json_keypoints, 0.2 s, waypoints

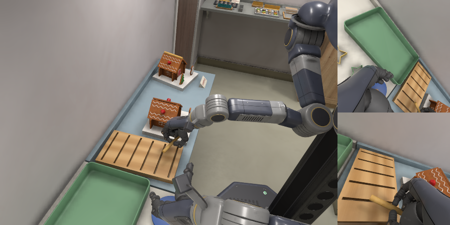R 502 55 67, 10 16 -98, 84 -54 0, 1, tips 17 34 106, 19 56 108, 6 44 64, -10 41 58, -22 41 52. L 490 315 225, 13 -92 -37, -66 -36 66, 96, tips 15 12 123, 21 -106 124, 4 -106 125, -13 -107 122, -28 -104 102. Base. Camera 492 633 722, 4 -75 -66, -99 -10 5
{"right": {"points": [489.6, 35.2, 184.4, 493.0, 60.2, 66.6, 510.9, 48.8, 66.6], "thumb": [17.4, 34.2, 106.0], "index": [19.0, 56.4, 107.7], "middle": [6.4, 44.5, 64.4], "ring": [-9.6, 41.4, 57.5], "little": [-21.8, 41.2, 52.2]}, "left": {"points": [474.5, 425.6, 269.1, 452.3, 294.3, 263.2, 528.4, 336.1, 186.4], "thumb": [15.0, 12.0, 123.1], "index": [21.1, -105.7, 124.2], "middle": [4.0, -106.2, 125.3], "ring": [-12.6, -106.9, 121.6], "little": [-28.2, -104.4, 102.2]}, "base": [0.0, 0.0, 0.000]}

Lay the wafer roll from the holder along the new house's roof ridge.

{"right": {"points": [492.0, 16.2, 195.8, 499.2, 40.0, 78.0, 514.3, 27.0, 77.9], "thumb": [18.3, 36.2, 104.4], "index": [19.6, 52.6, 105.9], "middle": [6.5, 44.6, 64.4], "ring": [-9.7, 41.5, 57.4], "little": [-21.3, 40.4, 52.8]}, "left": {"points": [474.6, 425.6, 269.3, 452.4, 294.3, 263.4, 528.5, 336.1, 186.5]}}
